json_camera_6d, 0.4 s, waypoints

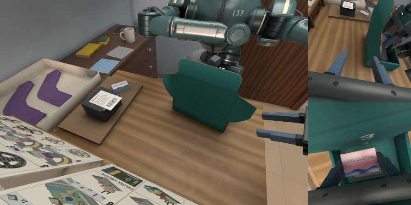R 217 -29 560, -16 85 50, -81 -41 43, 74. L 290 58 396, -69 -4 73, 59 -61 53, 55. Base. Camera 526, -5 -69 -73
{"right": {"position": [0.217, -0.029, 0.560], "rotation": [-0.570, 0.335, -0.750, -0.805, -0.410, 0.428], "gripper": 0.074}, "left": {"position": [0.290, 0.058, 0.396], "rotation": [-0.420, -0.795, -0.438, 0.593, -0.606, 0.531], "gripper": 0.055}, "base": [0.000, 0.000, 0.000]}

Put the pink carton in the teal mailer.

{"right": {"position": [0.230, -0.008, 0.564], "rotation": [-0.569, 0.333, -0.752, -0.807, -0.402, 0.433], "gripper": 0.072}, "left": {"position": [0.290, 0.057, 0.396], "rotation": [-0.420, -0.795, -0.438, 0.593, -0.606, 0.531], "gripper": 0.055}, "base": [0.000, 0.000, 0.000]}
